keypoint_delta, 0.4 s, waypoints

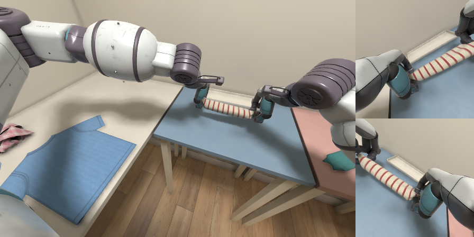R 304 363 389, -8 100 6, 23 -4 97, 0, tips 24 45 133, 28 65 135, 9 56 79. L 104 366 467, 8 100 -1, -38 2 -92, 0, tips 25 -48 132, 28 -68 134, 9 -56 79. Base. Camera 440, 0 69 72, 100 0 0

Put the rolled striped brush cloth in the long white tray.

R539510525502501510502499510t502518491i503483489m500500500 L541510533497500494499500494t502486493i503514492m500500501 B500500500
